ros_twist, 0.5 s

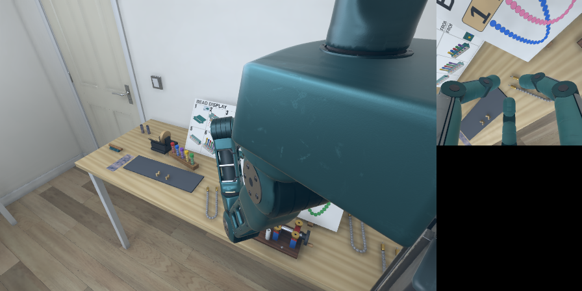R 452 -236 256, 25 -32 -91, -51 76 -41, 31, tips 0 -23 152, 21 12 152, -21 12 152. Base. Camera -53 220 738, 67 -50 -56, -61 -79 -3

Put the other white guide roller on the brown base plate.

twist: {linear: {x: 0.186, y: -0.174, z: -0.027}, angular: {x: -0.02, y: 0.60, z: 0.05}}
gripper: {position: 0.030}
thumb: {thumb_x: 0.000, thumb_y: -0.004, thumb_z: 0.001}
index: {index_x: -0.001, index_y: 0.000, index_z: 0.001}
middle: {middle_x: -0.001, middle_y: 0.001, middle_z: 0.000}
cmd_vel: {linear: {x: 0.000, y: 0.000}, angular: {z: 0.000}}
